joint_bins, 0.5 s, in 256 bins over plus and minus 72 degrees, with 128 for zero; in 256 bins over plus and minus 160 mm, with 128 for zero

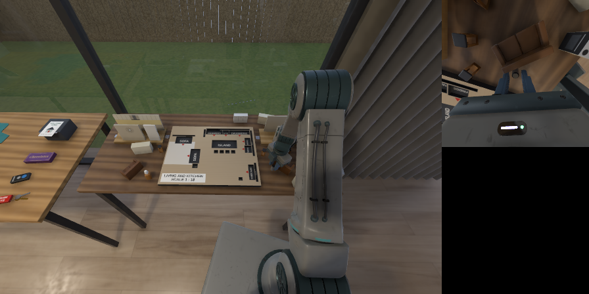R joints -16 45 -10 111 16 26 39, 529 64 39, -1 0 -100, -71 -71 0, 26. Torso joints 551. Base. Camera -4 173 777, 60 19 -78, 30 -95 0

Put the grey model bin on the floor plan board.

129 130 129 128 129 125 127 60 128 128 128 128
